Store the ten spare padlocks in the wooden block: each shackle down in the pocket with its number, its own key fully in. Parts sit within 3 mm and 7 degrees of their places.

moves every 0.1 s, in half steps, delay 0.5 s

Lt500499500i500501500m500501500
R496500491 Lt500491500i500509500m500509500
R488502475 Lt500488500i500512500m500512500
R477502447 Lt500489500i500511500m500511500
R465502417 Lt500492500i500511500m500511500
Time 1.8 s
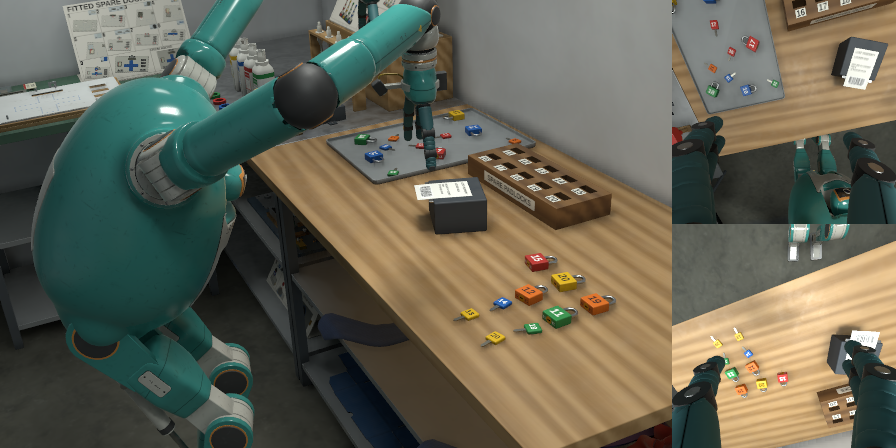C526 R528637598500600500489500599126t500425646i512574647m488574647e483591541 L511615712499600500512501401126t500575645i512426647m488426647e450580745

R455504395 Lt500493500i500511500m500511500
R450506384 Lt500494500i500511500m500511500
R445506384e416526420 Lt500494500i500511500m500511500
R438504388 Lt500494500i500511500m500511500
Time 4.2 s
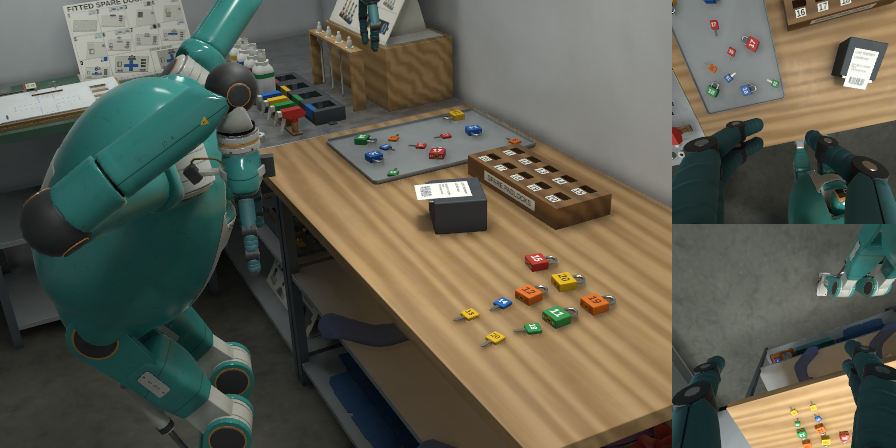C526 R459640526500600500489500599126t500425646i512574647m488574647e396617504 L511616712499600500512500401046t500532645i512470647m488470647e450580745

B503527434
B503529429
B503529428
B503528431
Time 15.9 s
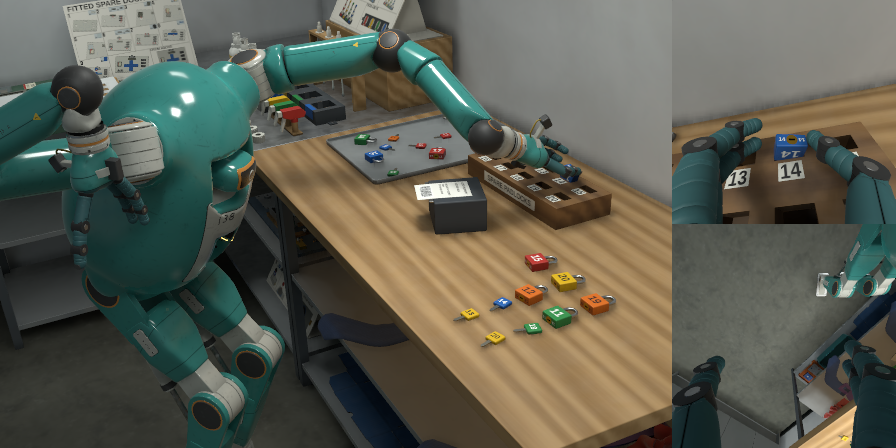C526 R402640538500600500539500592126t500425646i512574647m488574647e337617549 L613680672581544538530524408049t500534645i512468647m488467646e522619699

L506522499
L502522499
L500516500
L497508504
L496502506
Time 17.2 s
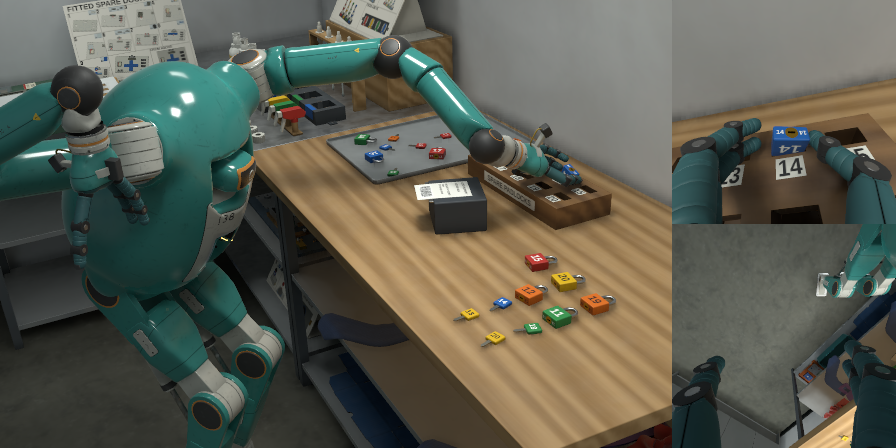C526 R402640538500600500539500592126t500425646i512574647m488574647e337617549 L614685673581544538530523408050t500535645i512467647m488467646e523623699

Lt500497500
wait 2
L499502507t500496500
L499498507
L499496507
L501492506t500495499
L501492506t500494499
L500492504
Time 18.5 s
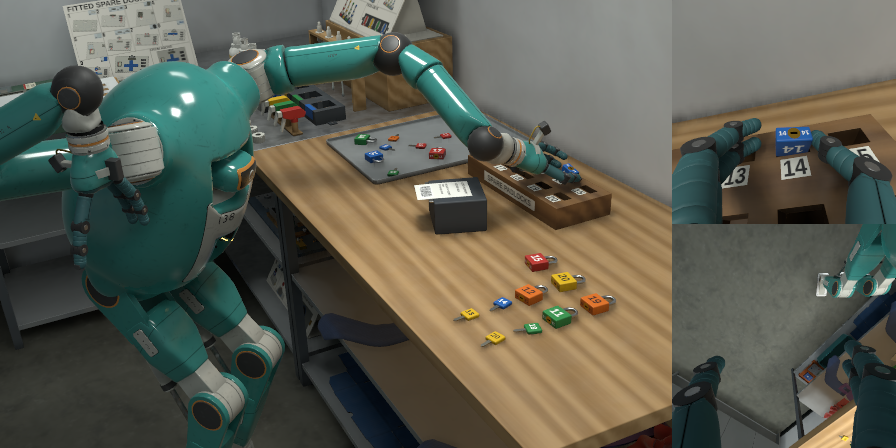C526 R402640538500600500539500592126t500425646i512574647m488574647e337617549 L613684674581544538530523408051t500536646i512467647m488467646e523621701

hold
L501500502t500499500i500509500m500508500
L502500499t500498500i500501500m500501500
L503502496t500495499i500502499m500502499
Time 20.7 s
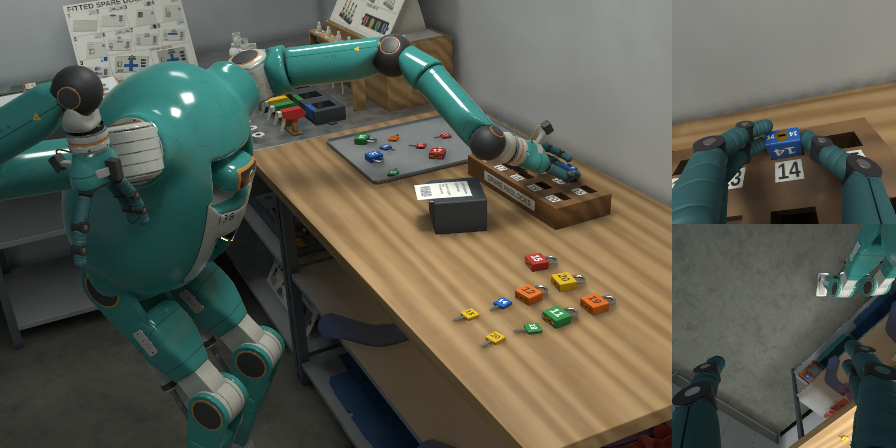C526 R402640538500600500539500592126t500425646i512574647m488574647e337617549 L614683672581544538530524408030t500525645i512480645m488475646e523622699

L498508501
L498508501t500496500i500499501m500505499
Lt500496499
Lt500495499m500506498
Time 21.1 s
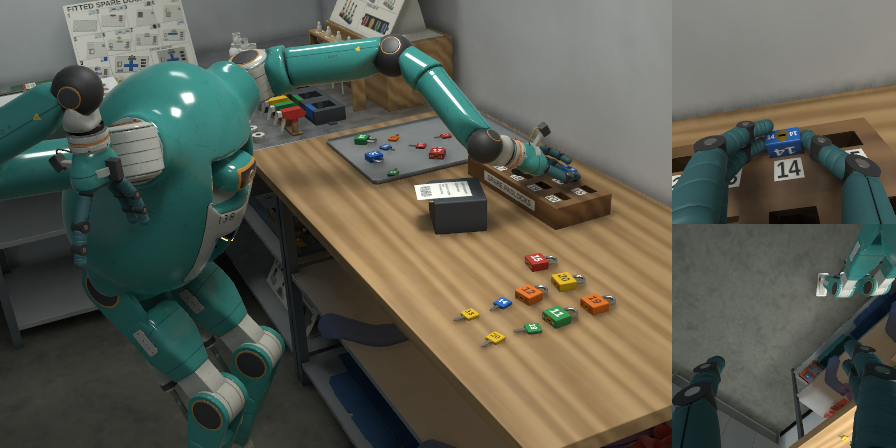C526 R402640538500600500539500592126t500425646i512574647m488574647e337617549 L614685673583542536530519407030t500525645i512481645m488475647e523623700

Lt500494498i500501499
hold
Lt500495499i500501500m500505499
Lt500499500i500499501m500502500
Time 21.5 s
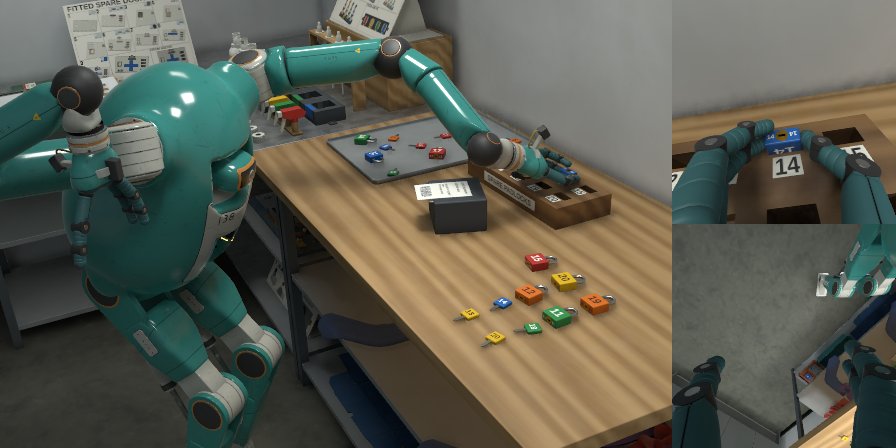C526 R402640538500600500539500592126t500425646i512574647m488574647e337617549 L614686673583542536530519407030t500525645i512481645m488475647e523623700

Lt500501500i500498501m500499500
Lt500502500i500497500m500498500
Lt500504500i500496500m500496500
L500502500t500504500i500496500
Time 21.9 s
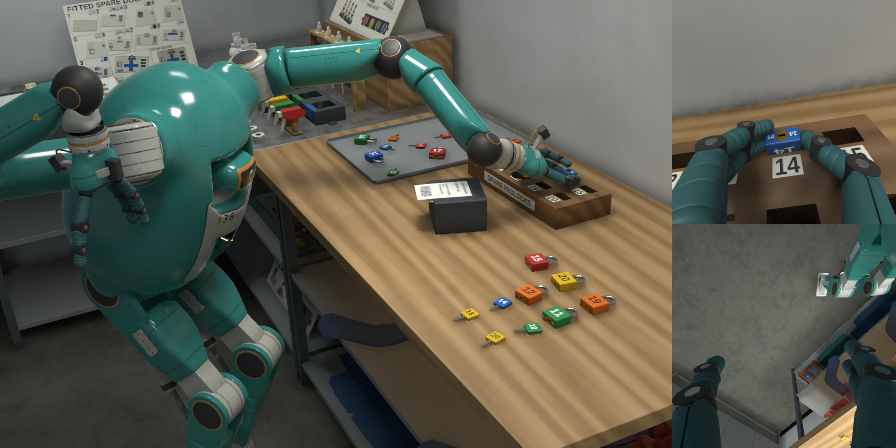C526 R402640538500600500539500592126t500425646i512574647m488574647e337617549 L614686673583542536530519407029t500525645i512482645m488475647e523624700

Li500497500m500498500
Lt500504500
hold
L498500496t500504501
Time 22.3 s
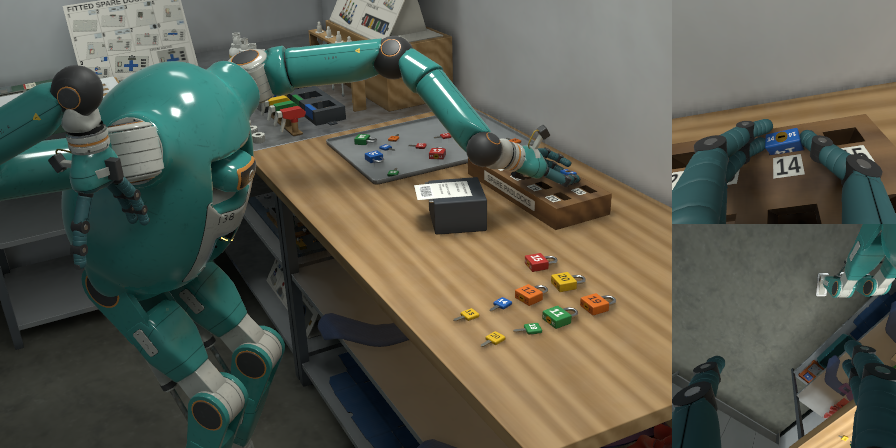C526 R402640538500600500539500592126t500425646i512574647m488574647e337617549 L614686673583542536530519407033t500526645i512479646m488473647e523623700

L496494495t500504501
L490484498498500501500
L485474505495498503500t500503500i500495500m500498500
L470470521486492504500t500501500i500494501
L455472541477486507500t500499500m500499500
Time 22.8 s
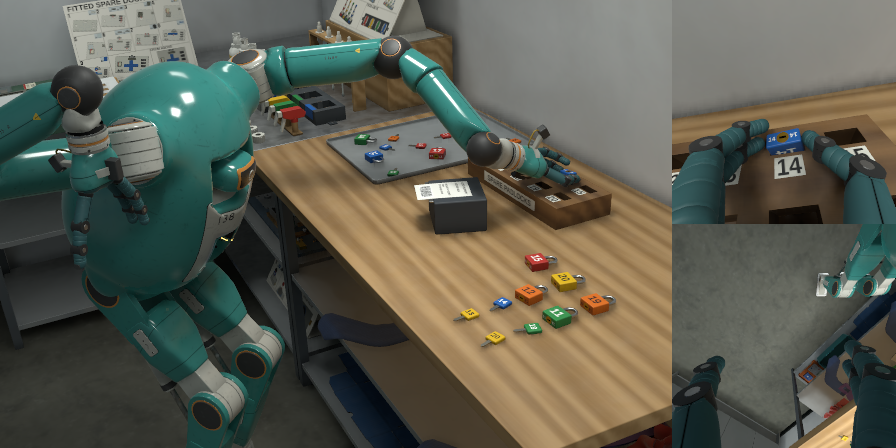C526 R402640538500600500539500592126t500425646i512574647m488574647e337617549 L614686673583542536531519407038t500529645i512476646m488471647e523623700

L438480560465478510500t500499500
L422490579455470512500e480454602
L415496587453464513500i500499500
L413496587454460515500
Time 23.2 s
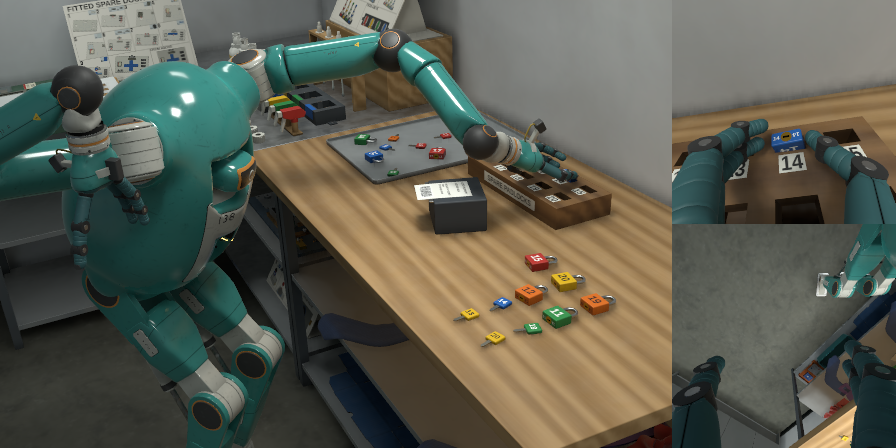C526 R402640538500600500539500592126t500425646i512574647m488574647e337617549 L611682674582545535531517407043t500533645i512474646m488470647e523620702

L415496587456458514500
L414498589458456515500
L414498589461454516500e444492597
L416496588466450516500
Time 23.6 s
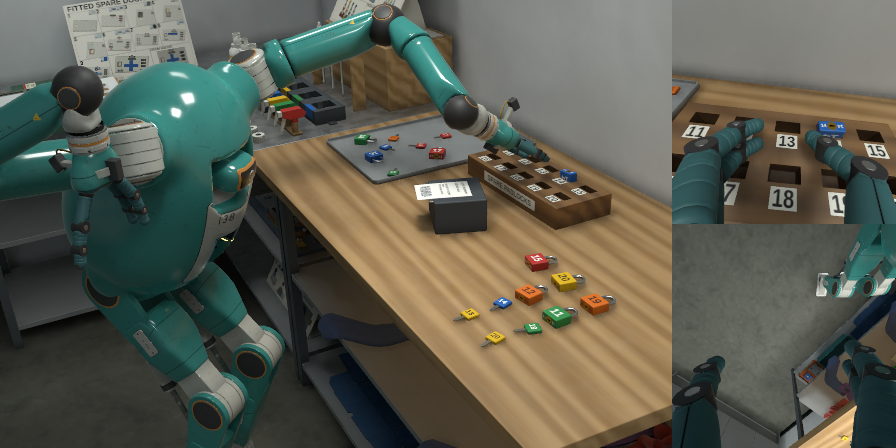C526 R402640538500600500539500592126t500425646i512574647m488574647e338617549 L593679690570562535551491414045t500532646i512470647m488470647e519609727

L416498588468448517500
L414500589471448518500
L414498589474446519500
L416498588478446519500
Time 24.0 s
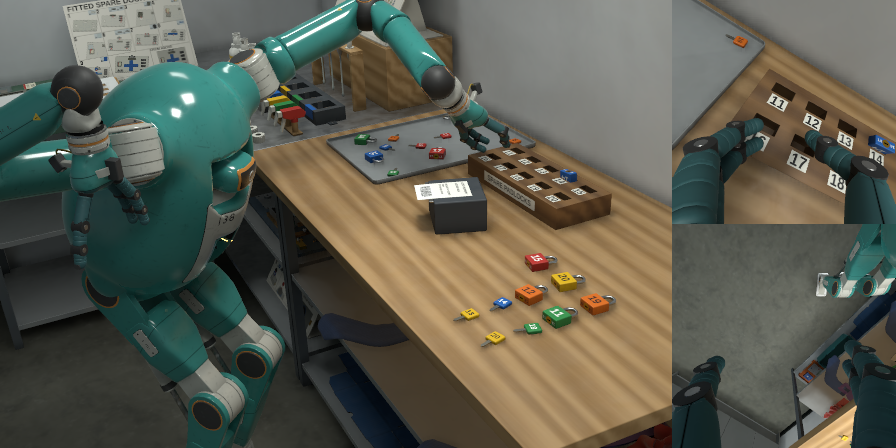C526 R402640538500600501539500592126t500425646i512574647m488574647e338617549 L576679707554578532573475437045t500532646i512470647m488470647e511607746

L416498588482444517500
L416500588484444518500
L416500588488444521500e425530547
L414500589491442522500e428532539
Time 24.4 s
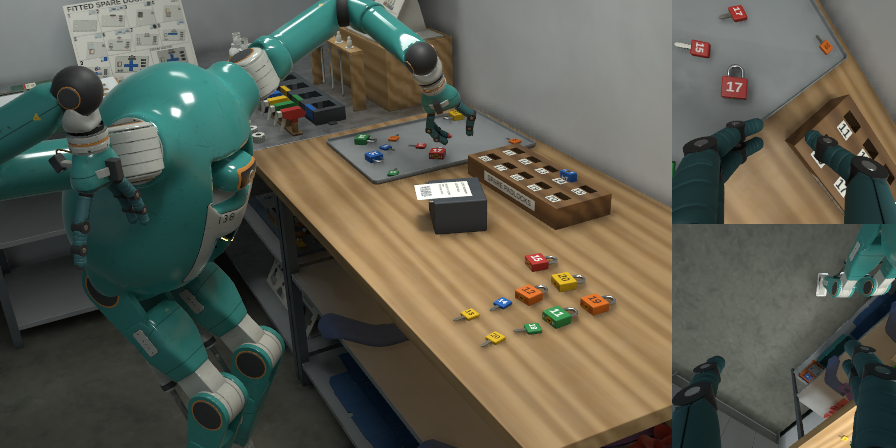C526 R402640538500600501539500592126t500425646i512574647m488574647e337617549 L554679729529591528595475481045t500532646i512470647m488470647e492609769

L416500588495442522500
L416500590499444522500
L416502588502444523500
L417504586505446524500e442476508
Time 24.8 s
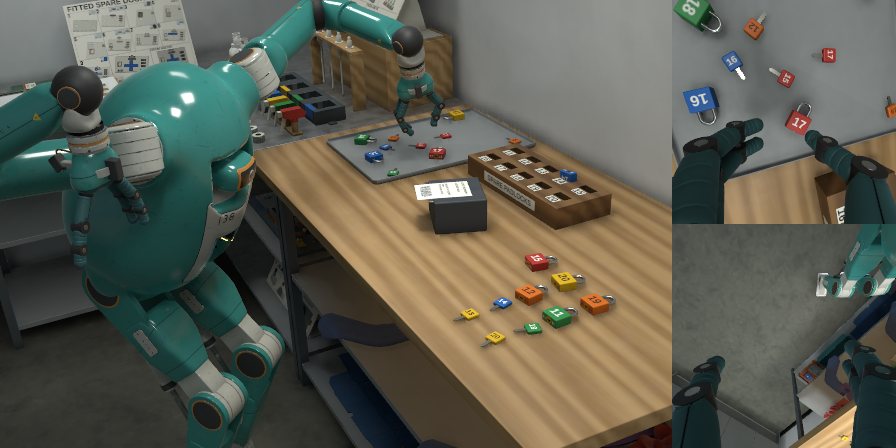C526 R402640538500600501539500592126t500425646i512574647m488574647e337617549 L535679748505597523596489525045t500532646i512470647m488470647e475614782

L426514577506452522500e457456498
L439524564509460518500e475458494
L461538543506472513500e493474494
L478546524503486507500e505490497
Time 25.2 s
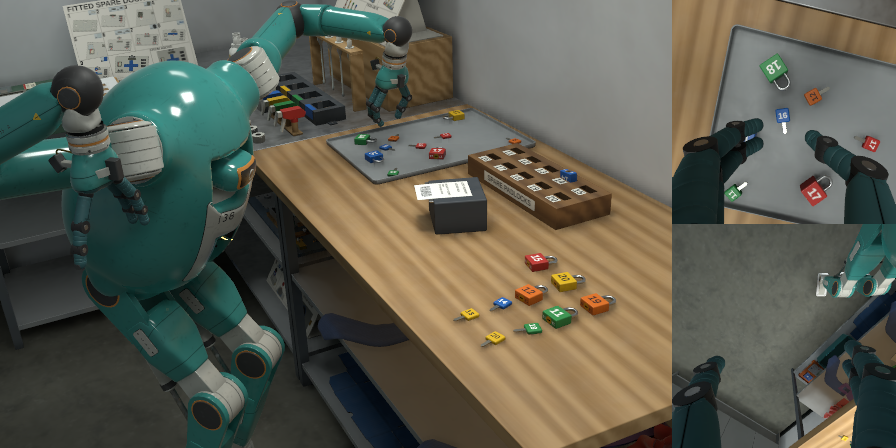C526 R402640538500600501539500592126t500425646i512574647m488574647e337617549 L518679765483597518581503559045t500532646i512470647m488470647e463618787

L491540509504496503500e508500498
L497526504
L500512500500500500500
hold
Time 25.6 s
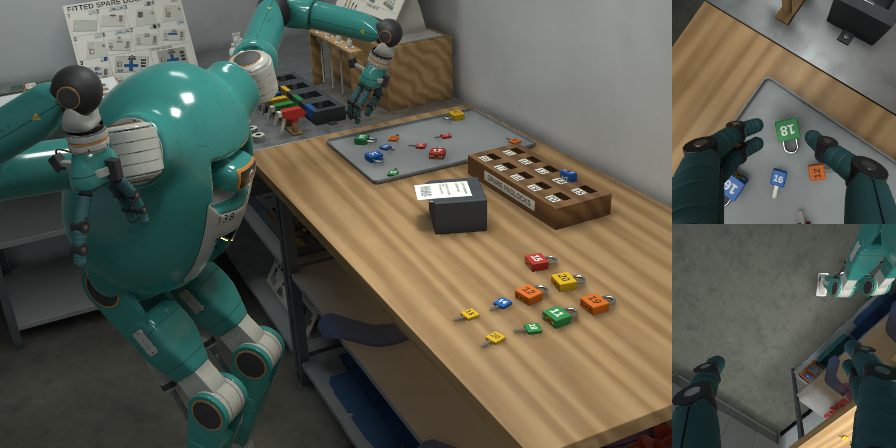C526 R402640538500600500539500592126t500425646i512574647m488574647e337617549 L501684781463592513554510584045t500532646i512470647m488470647e453610787

hold
hold
hold
L498506496500504500500
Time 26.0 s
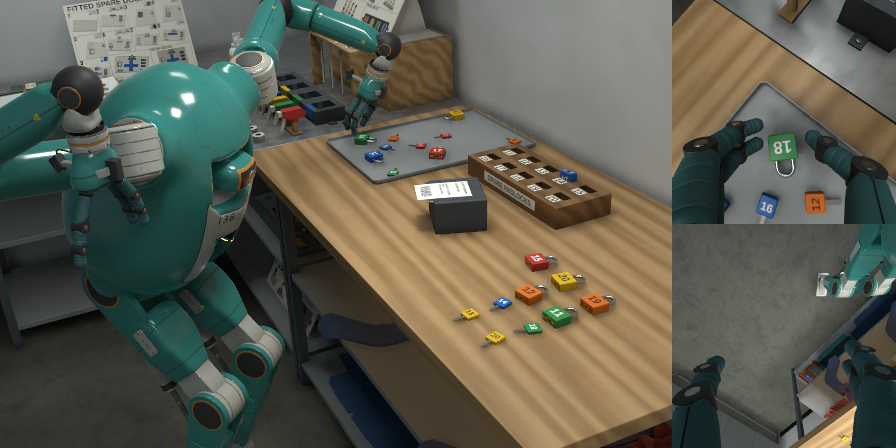C526 R402640538500600500539500592126t500425646i512574647m488574647e338617549 L500690783461591514552509585045t500532646i512470647m488470647e454610787

L497514495500508500500
L498524496500508500500
L499532498499506498500t500496500i500504500m500505500
L499528498t500495500i500505500
L499518498500502500500t500495500i500505500m500506500
L500508500t500495500i500505500m500506500
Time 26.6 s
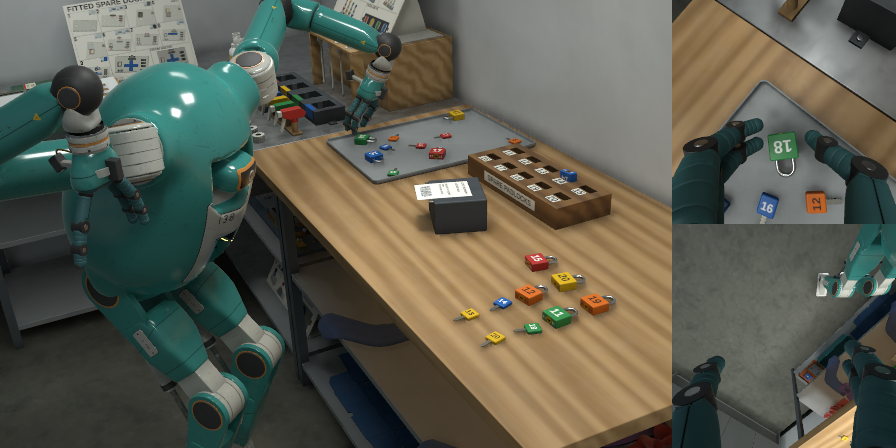C526 R402640538500600500539500592126t500425646i512574647m488574647e338617549 L500690782461591514553510584045t500532646i512470647m488470647e454610787

Lt500495500i500505500
Lt500498499i500501499m500502499
Lt500497499i500501500m500503499
hold
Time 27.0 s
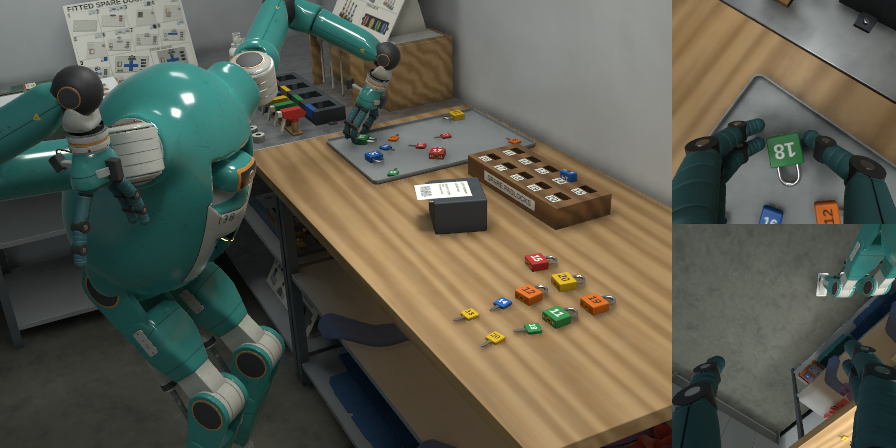C526 R402640538500600500539500592126t500425646i512574647m488574647e338617549 L500696782462591515556510582040t500529646i512472647m488473647e456610786

Lt500496499i500502500m500505499
L500500500
L500492500499500498500
L500482500497500495500
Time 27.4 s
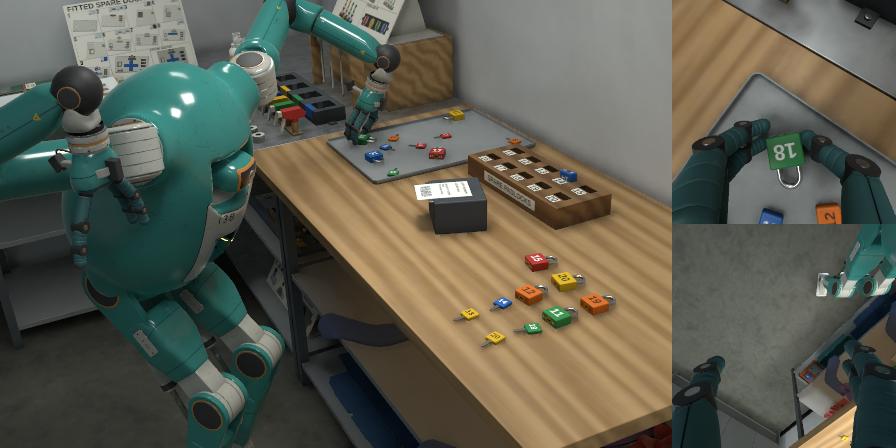C526 R402640538500600500539500592126t500425646i512574647m488574647e338617549 L500697782463591516557509582033t500526645i512477646m488475647e457610786

L500464500494500487500e451502508
L501452497490502478500e429506509
L509448487489510472500e432508506
L526452470490522469500e446510503
L550462446492538473500e488510503
L566474425498552477500e529508502
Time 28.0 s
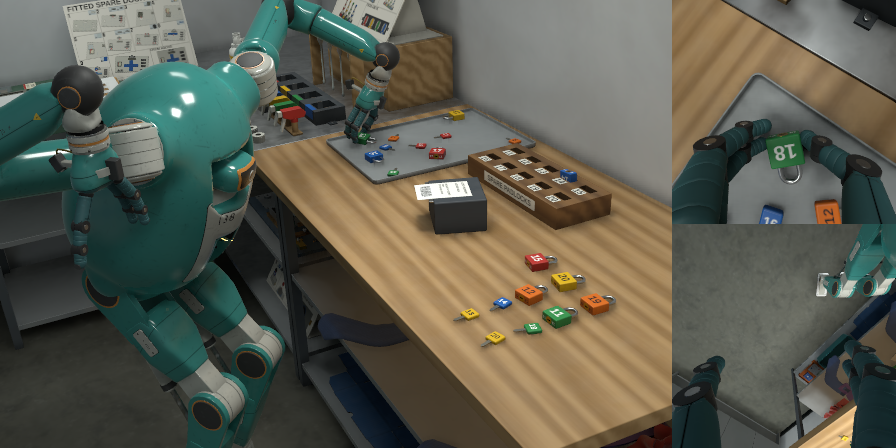C526 R402640538500600500539500592126t500425646i512574647m488574647e338617549 L500695782464592515557509582032t500526645i512479646m488475647e455610786

L578480412503560479500e555502499
L582482406507562481500m500505499e573498495
L582484406511562481500e583496489
L582484406514562482500e589494482
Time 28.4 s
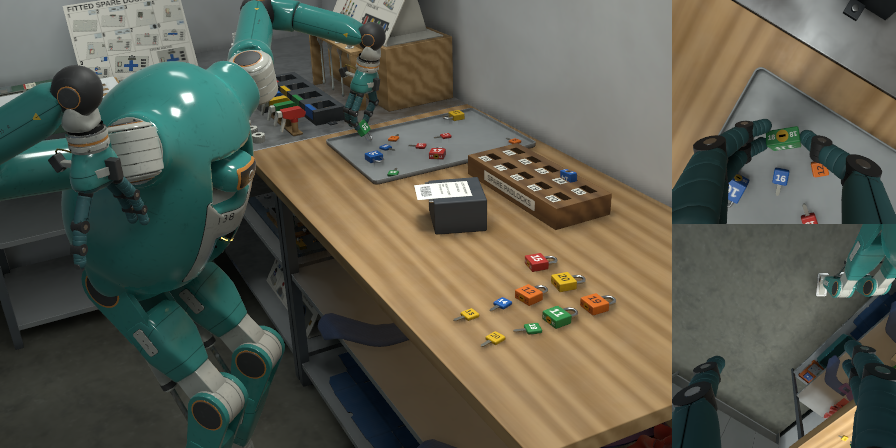C526 R402640538500600500539500592126t500425646i512574647m488574647e337617549 L503685778484598510565503576032t500526645i512479646m488475647e441612788

L582484406516562483500e594492474
L580484407519562484500
L580484407522560485500
L583484408526558485500
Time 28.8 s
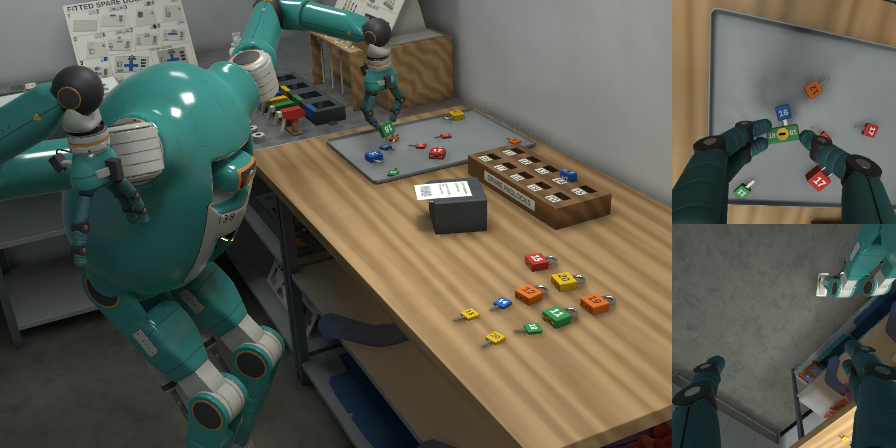C526 R402640538500600500539500592126t500425646i512574647m488574647e337617549 L520680760505599513591490541032t500526645i512479646m488475647e452612787

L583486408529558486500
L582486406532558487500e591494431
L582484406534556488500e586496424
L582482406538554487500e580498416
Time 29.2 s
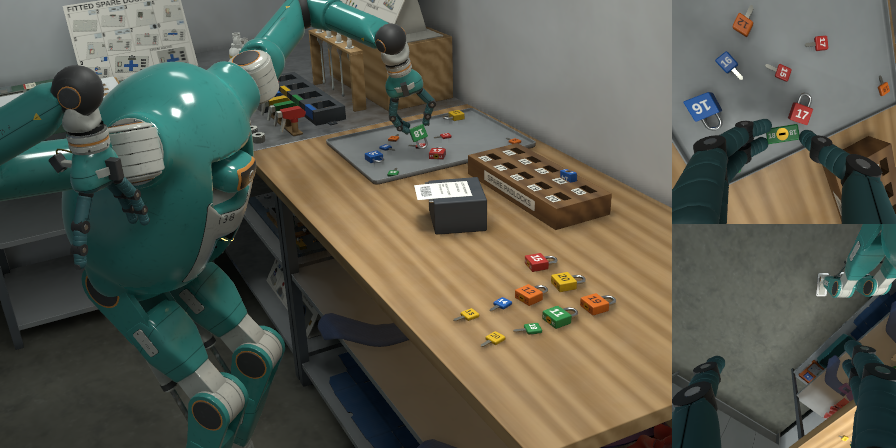C526 R402640538500600500539500592126t500425646i512574647m488574647e338617549 L541676737527594519596475487032t500525645i512479646m488475647e479610779

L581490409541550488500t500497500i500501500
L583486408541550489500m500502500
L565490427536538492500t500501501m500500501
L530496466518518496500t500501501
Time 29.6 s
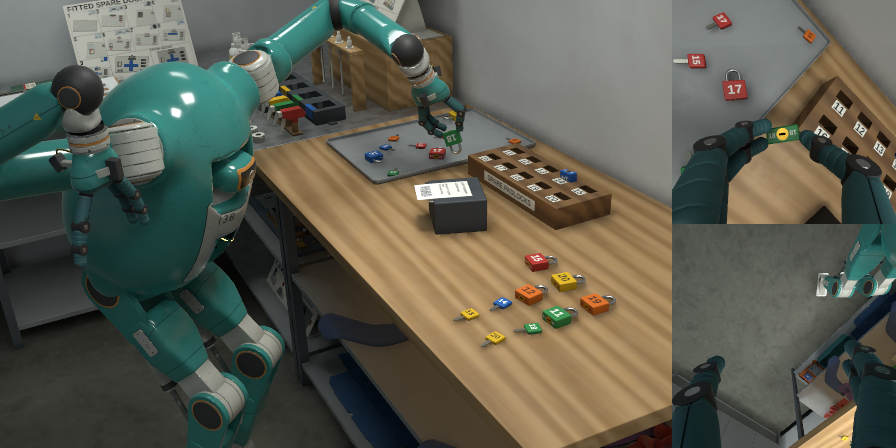C526 R402640538500600500539500592126t500425646i512574647m488574647e337617549 L557673719543587524581475447032t500525645i512479646m488475647e495610768

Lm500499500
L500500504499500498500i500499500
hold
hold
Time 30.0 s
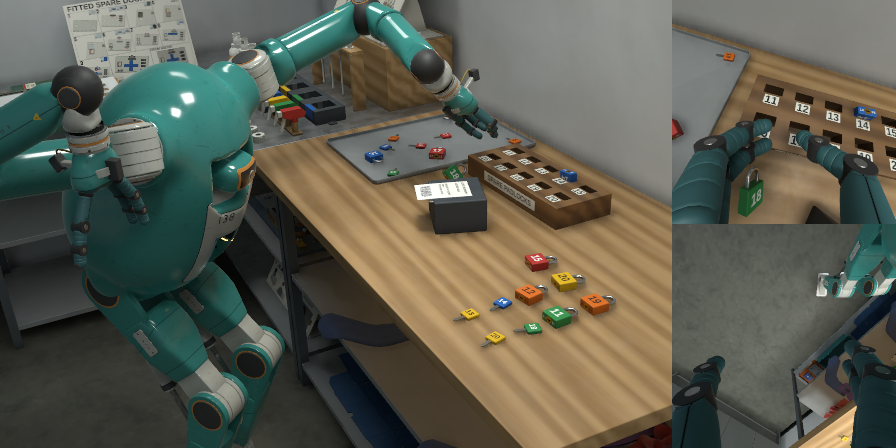C526 R402640538500600500539500592126t500425646i512574647m488574647e337617549 L576669698560575528551491414025t500521645i512479646m488480646e511610748

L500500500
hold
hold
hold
